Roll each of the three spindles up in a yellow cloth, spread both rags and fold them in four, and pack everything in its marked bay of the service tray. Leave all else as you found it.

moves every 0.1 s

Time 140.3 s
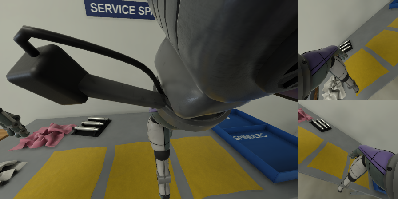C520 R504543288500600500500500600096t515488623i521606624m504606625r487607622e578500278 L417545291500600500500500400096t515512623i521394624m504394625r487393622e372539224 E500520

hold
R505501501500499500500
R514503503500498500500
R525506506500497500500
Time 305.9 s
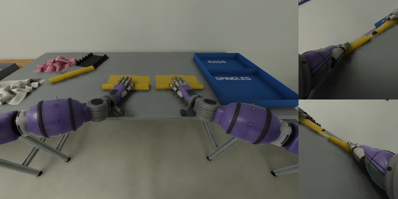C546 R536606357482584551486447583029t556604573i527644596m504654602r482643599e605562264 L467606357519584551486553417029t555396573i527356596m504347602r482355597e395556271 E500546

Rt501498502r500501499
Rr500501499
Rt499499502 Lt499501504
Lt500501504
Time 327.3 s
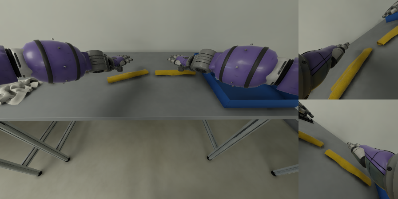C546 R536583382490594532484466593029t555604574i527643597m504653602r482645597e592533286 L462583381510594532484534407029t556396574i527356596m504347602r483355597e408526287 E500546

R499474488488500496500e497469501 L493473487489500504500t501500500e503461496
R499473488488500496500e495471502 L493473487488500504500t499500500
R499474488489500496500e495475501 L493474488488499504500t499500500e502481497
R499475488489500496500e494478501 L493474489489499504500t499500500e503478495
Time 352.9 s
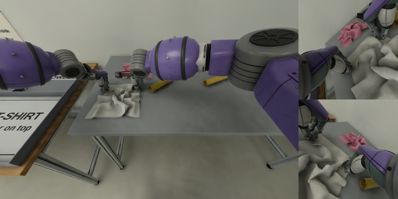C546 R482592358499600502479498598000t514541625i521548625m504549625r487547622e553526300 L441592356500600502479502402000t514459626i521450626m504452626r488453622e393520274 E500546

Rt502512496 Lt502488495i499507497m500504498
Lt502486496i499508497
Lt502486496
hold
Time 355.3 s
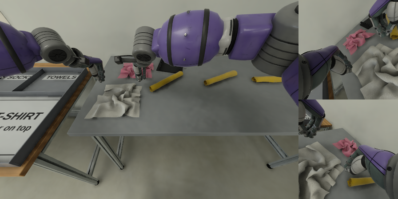C546 R486575355499600507479493598000t514543624i522552625m504550625r487550622e560516297 L441576354501600507479507403000t514458625i521449626m504450625r488449622e390515268 E500546

hold
Rt501503499m500499500
Lt501496499
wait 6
Li500502499
Ri500498500
hold
Rt500503499i500498499 Lt501496498i500503499
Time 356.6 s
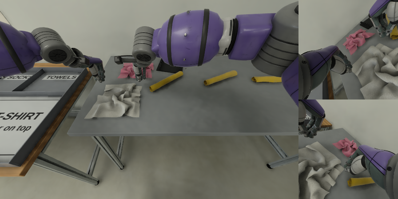C546 R486575355499600507479493598000t514543624i522552626m504550625r487550622e560516297 L441576354501600507479507403000t514458625i521448626m504450625r488449622e390515268 E500546

hold
hold
Lt501495499
R500501500t500502499i500499500r500501500 Lt501496499i499502499r500499500
R500502501500501500500t500495500i500505501m500506500r500507500 L501502501499499500500t501505500i500494501m500492501r499491501
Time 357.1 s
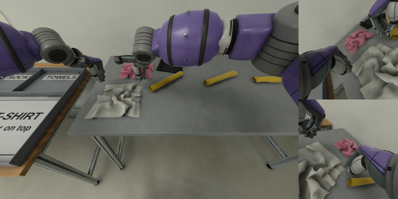C546 R486576355499600507479493598000t514543624i522552626m504550625r487551622e560516297 L441576354501600507479507403000t514458624i522449626m504450625r488449622e390515268 E500546

R499505502499502500500t500484501i501515502m500515501r500514500 L502504503t501518500i501482501m500483501r500485501e504497504
R498507503498502500500t500479501i501515500m500519501r500516500 L502507505499498500500t501525500i500479500m500480500r500475500
R497509503498502500500i499516499m500515500r501510499 L502509506499497500500i499481499m500485499r501482499
R497509504498503500500i499508499r500508500 L502510505498497500500i499490499m500489500
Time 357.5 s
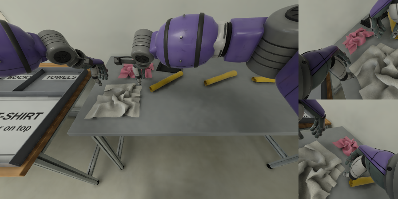C546 R485578356499600505482495598028t514524624i523567626m504568626r487566622e558518298 L442578356501600505482505402035t515479625i521428626m504430625r487426622e392515271 E500546

R497510504498503499500r500505500 L502510505498497500500
R498510504498503499500i499501500 L503509506498497500500t500501500r500499500
R498510504t501500500 L503510506498498501500
R498509503499502500500t501501500i499499500 L502509505498498501500
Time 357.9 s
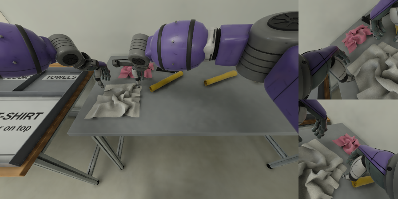C546 R484582357500600502486498599034t514522624i521572626m504571625r487571622e555521299 L443582358501600502485502401044t515483624i521424625m504424626r488423622e395516274 E500546

R498510502499503500500 L501510503499498500500
R498511501 L500510502
R499511500 L500510501
R500510500 L501511500
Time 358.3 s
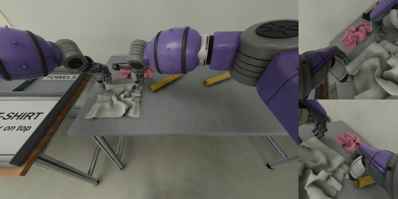C546 R483586358500600501488499599033t515523624i521571626m504571625r487571622e553523299 L443586359501600501487501401044t515483624i521424625m504424626r488423622e396518276 E500546

R500510499e500503500 L501511499
R500511499e499502500 L500511499e502501502
R500511498 L500511499
R500508499 L500508500
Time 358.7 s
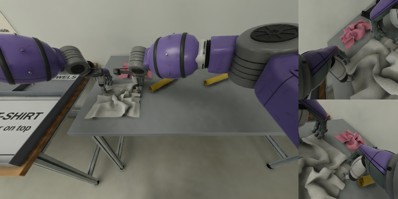C546 R483591358500600501488499599033t515523624i521571626m504571625r487571622e553525300 L443591359500600501487501401044t515483624i521424625m504424626r488423622e396519277 E500546

R500506499 L500506500
hold
hold
Ri500500499
hold
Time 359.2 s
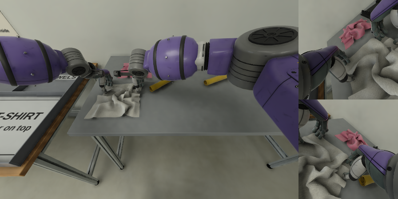C546 R483592358500600501488499599032t515523624i521570625m504571625r487571622e552526300 L443592359501600501487501401044t515483624i521424625m504424626r488423622e397519277 E500546

Rt500503500i500494500m500496500r500496500 Lt500496500i500504500m500504500r500504500
Rt500504500i500496500m500495500r500495500 Lt500494500i500505500m500506500r500505500
Rt500504500i500496500m500495500r500495500 Li500505500r500505500
R501502501t500504500i500495500m500495500r500495500 Lt500495500i500505500m500506500r500505500
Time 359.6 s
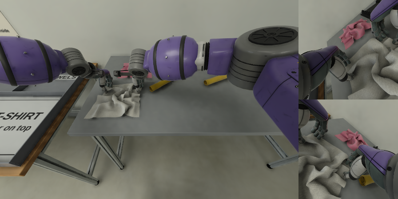C546 R483592358500600501488499599024t515526624i521566625m504566625r487566622e553526300 L443592359501600501487501401034t515479624i521429625m504430626r488428622e397519277 E500546

Rt500504500m500495500r500495500 Lt500496500i500505500m500506500r500505500
Rt500504500i500495500m500495500r500495500 Lt500496500i500505500m500506500r500505500
Rt500505500i500494500m500494500r500494500 Lt500495500i500505500m500506500r500505500
Rt500505500i500494500m500494500r500494500 Lt500495500i500505500m500506500r500505500
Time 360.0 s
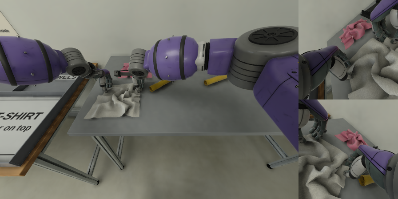C546 R483592358500600501488499599015t515530624i521560626m504561626r487560622e553526300 L443592359501600501487501401026t515476625i521435625m504436626r488434622e397519277 E500546

Rt500505500i500494500m500494500r500494500 Lt500495500i500505500m500506500r500505500
Rt500505500i500493500m500494500r500494500 Lt500494500i500505500m500506500r500505500
Rt501506499i500492499m500494499r500494500 Lt500494500i500505500m500506500r500505500
Rt501506500i500492499m500494500r500494500 Lt500494500i500506500m500506500r500505500
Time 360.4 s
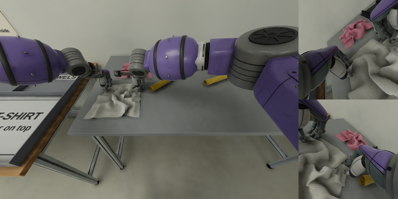C546 R483592358500600501488499599002t515535624i521552626m504552625r487552622e553526300 L443592359501600501487501401012t515470625i521441626m504444626r488441622e397519277 E500546

R500502500t500505500i500493498m500494500r500494500 Lt500493500i500506500m500507500r500505500
Rt500506500m500494500 Lt500494500i500506500m500506500r500505500
Rt500506498m500497498 Lt500493499i500506499m500507499r500505500
Rt501512496i499493497m501496497 Lt500492499i500507499r500506500
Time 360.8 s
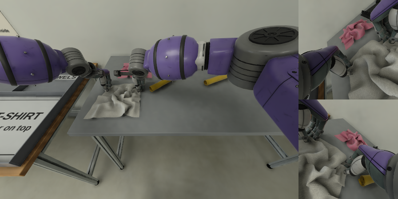C546 R483592358500600501488499599000t515535625i521551626m503550626r487547622e553525300 L443592359501600502487502401002t515466625i521447626m503449626r488447622e397519277 E500546

Rt501514496i499492497m501495498 Lt500491499i500506499m501505499r500506500
Ri499492497m501495498 Lt500492498i499504499
Lt501486496i499507498m501506498
Lt501485495i499507497
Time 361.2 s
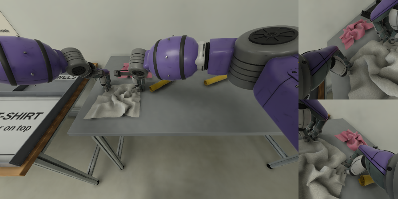C546 R483592358500600501488499599000t515536625i522551626m504550626r487547622e553525300 L443592359501600502487502401000t515465626i521450626m504451627r488452622e396519277 E500546

hold
Lr500501500
hold
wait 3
R501499500 L499500499
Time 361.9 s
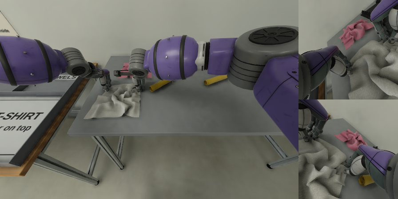C546 R483592358500600501488499599000t515536625i522551626m504550626r487547622e553525300 L443592359500600502487502401000t515465625i521449626m504451627r488453622e397519277 E500546

R501494499 L498495498
R502488499501499500500 L498488498501500500500
R503483498502499500500 L498483497502500500500
R503481497503499500500 L499480497502501500500
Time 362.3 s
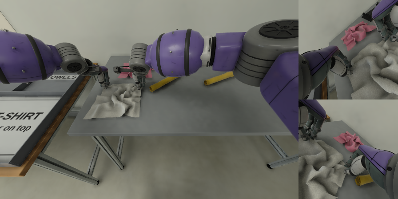C546 R485587357500600503487497599000t515536625i522550626m504550626r487547622e555523299 L442587358500600503487503401000t515464625i521450625m504451627r488453622e395518275 E500546

R502481497 L499481497502501500500
R503481498502500500500e507487498 L498481498
R503481498502499501500e506486497 L498482498502500500500
R502484498 L498485498
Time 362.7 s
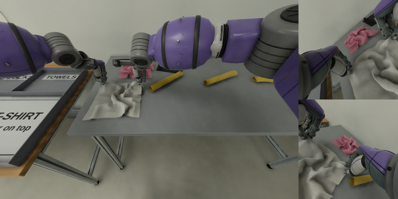C546 R486578356499600506486494599000t515536625i522550626m504550626r487547622e558518298 L442579357500600506486506401000t515464625i521450625m504451627r488453622e393515272 E500546

R502490498 L499489498501501499500
R501495500
hold
R499500500501500500500 L500500500
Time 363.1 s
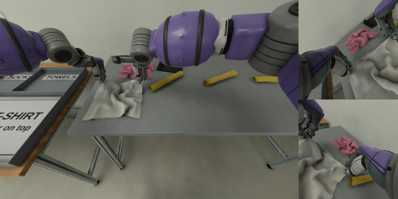C546 R486576356499600506486494599000t515536625i522550626m504550626r487547622e558516298 L442576356501600506485507401000t515464625i521450625m504451627r488453622e392515271 E500546

hold
hold
hold
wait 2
R502495497501500500500 L500495497501500500500e498495496
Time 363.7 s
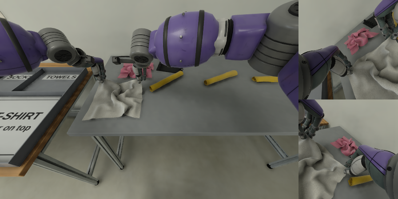C546 R486576356499600507486493599000t515536625i522550626m504550626r487547622e558516298 L442576356501600506485507401000t515464625i521450625m504451627r488453622e392515271 E500546

R504489494502500500500 L501489494503500500500
R506481490503499500500 L502481490504500500500
R507477487504499501500 L502478487504501499500
R508475487505499501500 L502476486504501499500
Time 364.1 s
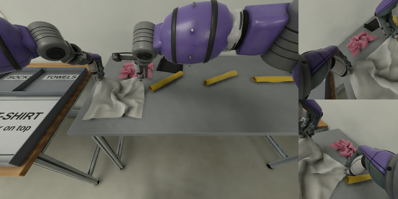C546 R488570352498599511485488598000t515536625i522550626m504550626r487547622e563512296 L442570353502599511485512402000t515464625i521450625m504451627r488453622e389513266 E500546

R508475487505499501500 L503475486504501499500e489501485
R508475486504499500500 L502475486504501499500m501506497e490503486
R508475486504499500500 L502475486505501499500
R508476487504499501500e512486491 L503475486505501499500
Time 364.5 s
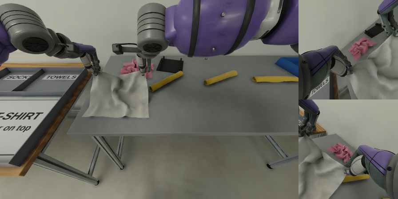C546 R491559347497598519484481597000t515536625i522550626m504550626r487547622e570507293 L443559347503598519484519403000t515464625i521450625m504451627r488453622e385513260 E500546

R508476487504499501500e513485490 L504475487504501500500e493503490
R510475487504499501500e514486489 L505475487504501500500
R511476488504500500500 L507477488504501499500
R512476488504500500500 L509477488504500499500
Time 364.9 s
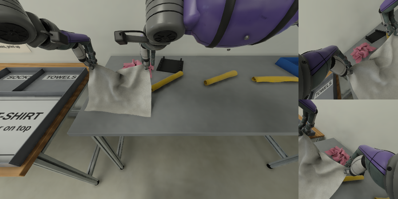C546 R495548342495597525484475595000t515536625i522550626m504550626r487547622e576501288 L445549342504597525483525405000t515464625i521449625m504451627r488453622e382514256 E500546

R513477488504500501500 L511477488504500499500e499500498
R515477489504500501500 L512477489504500499500
R515478489504500500500 L512478489504500499500
R514478489504500500500 L513477489504500499500e501498502
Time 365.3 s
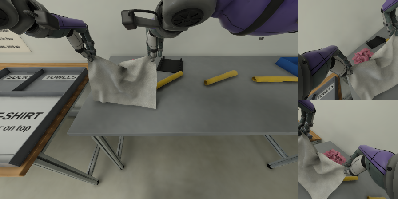C546 R501539337495595531484469594000t515536625i522550626m504550626r487547622e583498283 L450538337506595531483531407000t515464625i521449625m504451627r488453622e382512255 E500546

R514477489504500501500e516501490 L513477489504500499500
R514477489504500501500e516504491 L513478489504500500500
R515478489504500500500e515505492 L513477489504500500500
R515477489504500500500e514504492 L512477489504500499500e504496505
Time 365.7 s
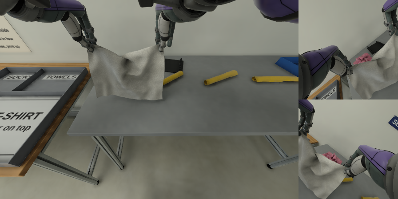C546 R507528332493593537484462591000t515536625i522550626m504550626r487547622e589498279 L456529333506593537484537409000t515464625i521449625m504451627r488453622e384510257 E500546

R514479489503500501500 L511478489504500499500e504498506
R511483491503500501500 L510483491e503497505
R508487494e507502495 L507487494502500500500e503497504
R504492497501500500500e503503499 L504493497
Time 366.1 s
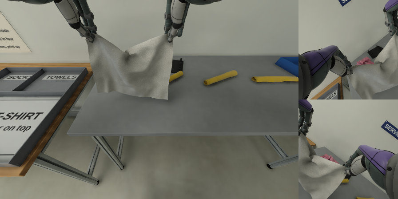C546 R512521329492591541485458590000t515536625i522550626m504550626r487547622e594499275 L460521329507591541484542410000t515464625i521449626m504451627r488453622e385509259 E500546

Re501502501
L500500500
R500501500
hold
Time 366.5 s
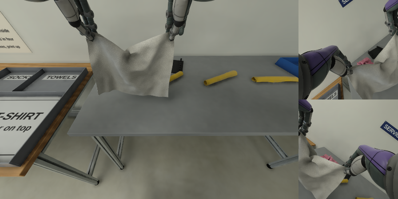C546 R513521329492591541485458589000t515536625i522550626m504550626r487547622e595500275 L460521329507591541484542411000t515464625i521449626m504451627r488453622e385509259 E500546

hold
hold
hold
hold
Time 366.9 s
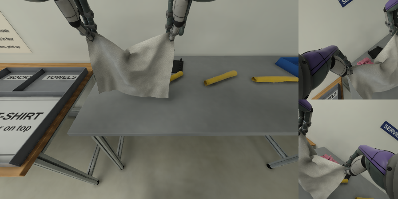C546 R513521329493591541485458589000t515536625i522550626m504550626r487547622e595500275 L460521329507591541484542411000t515464625i521449626m504451627r488453622e385509259 E500546

hold
hold
hold
hold
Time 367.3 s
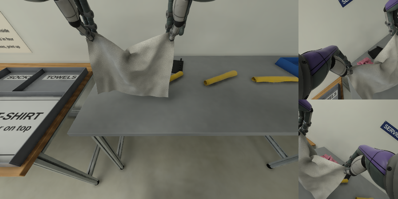C546 R513521329493591541485458589000t515536625i522550626m504550626r487547622e595500275 L460521329507591541484542411000t515464625i521449626m504451627r488453622e385509259 E500546

hold
hold
hold
hold
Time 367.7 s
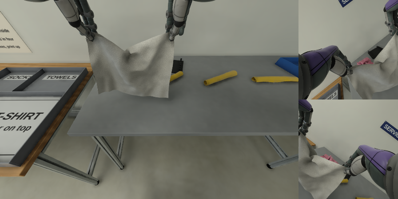C546 R513521329493591541485458589000t515536625i522550626m504550626r487547622e595500275 L460521329507591541484542411000t515464625i521449626m504451627r488453622e385509259 E500546

hold
hold
hold
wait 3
B500498500
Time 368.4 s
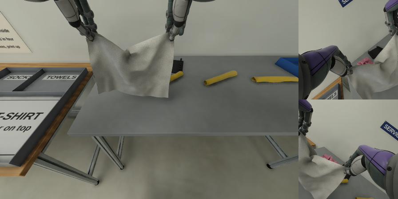C546 R513521329493591541485458589000t515536625i522550626m504550626r487547622e595500275 L460521329507591541484542411000t515464625i521449626m504451627r488453622e385509259 E500546

B499496500
B499494500
B499492500
B499490500
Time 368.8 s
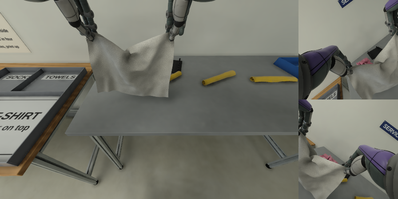C546 R513521329493591541485458589000t515536625i522550626m504550626r487547622e594500276 L460521329507591541484542411000t515464625i521449626m504451627r488453622e385509259 E500546

R500500500 B499488500
B499486500
B498484500
B498482500
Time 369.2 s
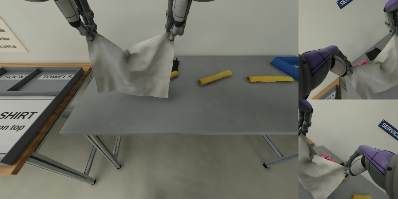C546 R513521328493591541485458590000t515536625i522550626m504550626r487547622e594500276 L460521329507591541484542411000t515464625i521449626m504451627r488453622e384509259 E500546

B498481500
B498479500
B497477500
B497475500
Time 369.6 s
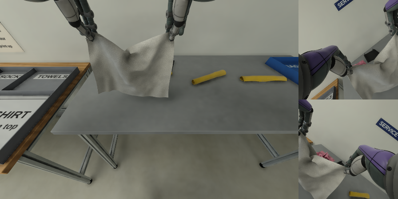C546 R513521328493591541485458590000t515536625i522550626m504550626r487547622e595500275 L460521329507591541484542411000t515464625i521449626m504451627r488453622e385509259 E500546

B497473500
B497472499
B496470499
B496469500
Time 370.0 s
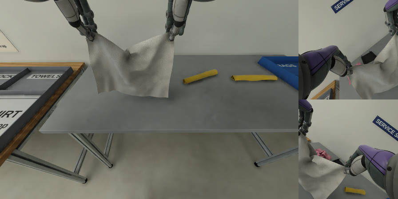C546 R513521328493591541485458590000t515536625i522550626m504550626r487547622e593500276 L460521329507591541484542411000t515464625i521449626m504451627r488453622e384509259 E500546

B496467500
B497467500
B496465500
B496464500
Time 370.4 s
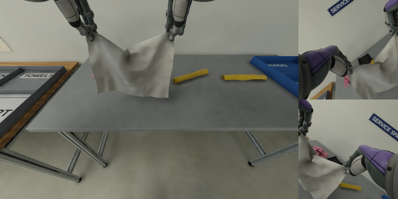C546 R513521328493591541485458590000t515536625i522550626m504550626r487547622e593500275 L460521329507591541484542411000t515464625i521449626m504451627r488453622e384509259 E500546

B496463500
B496462500
B495461500
B495461499
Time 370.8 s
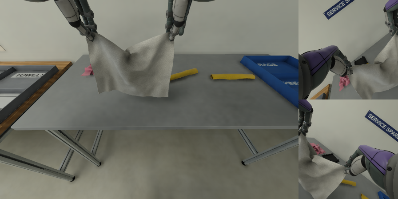C546 R513521328493591541485458590000t515536625i522550626m504550626r487547622e592500276 L460521329507591541484542411000t515464625i521449626m504451627r488453622e383509259 E500546

B496460499
B496459500
B495458500
B495459500
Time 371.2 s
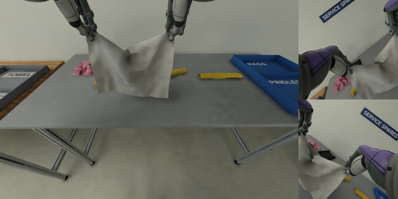C546 R513521328492591541485458590000t515536625i522550626m504550626r487547622e592500276 L460521329507591541484542411000t515464625i521449626m504451627r488453622e383509259 E500546

B495458500
B495458500
B496459500
B496458500
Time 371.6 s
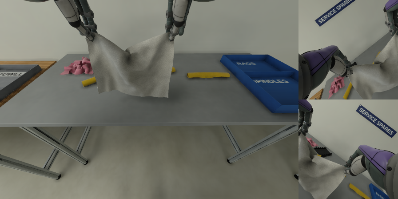C546 R513521328493591541485458589000t515536625i522550626m504550626r487547622e594500276 L460521329507591541484542411000t515464625i521449626m504451627r488453622e385509259 E500546

B495458500
B495458499
B495459499
B495460500
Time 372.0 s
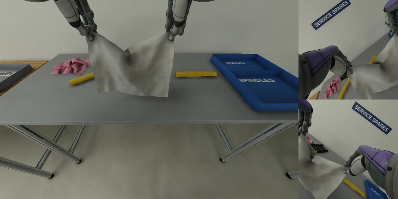C546 R513521328492591541485458589000t515536625i522550626m504550626r487547622e594500276 L460521329507591541484542411000t515464625i521449626m504451627r488453622e385509259 E500546

B496460500
B496461500
B496461500
B495462500
